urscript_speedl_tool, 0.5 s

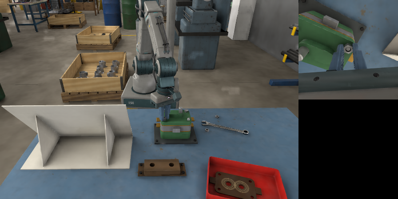R 58 514 727, 0 100 0, -86 0 -51, 16. Base. Camera 635, -1 51 86, 100 1 0

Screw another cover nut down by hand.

speedl(in_tool([0.000, 0.000, 0.000, 0.00, -0.01, 2.18]), a=5)
rq_move(255)
set_base([0.000, 0.000, 0.000])
